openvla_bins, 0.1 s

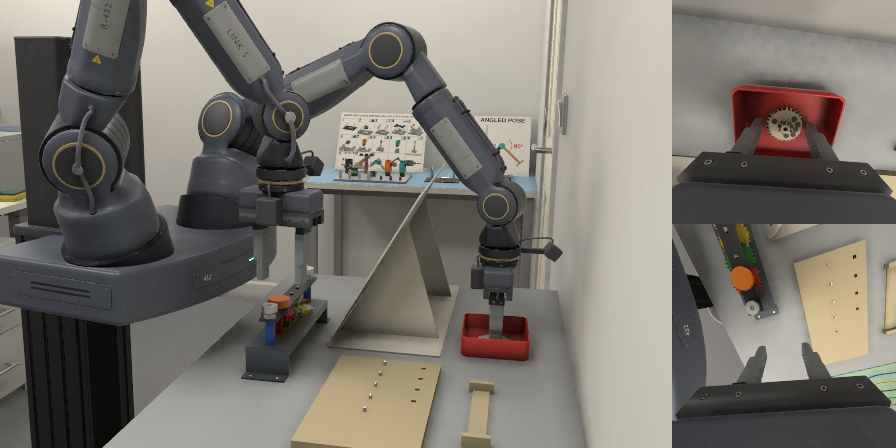R -77 70 1108, -1 98 20, 91 9 -40, 50. L 271 184 1326, -1 98 20, -20 20 -96, 62. Base. Camera 1257, 1 -98 -21

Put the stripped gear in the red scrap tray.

128 128 128 128 128 128 116 129 113 125 128 128 128 143 128 128 128
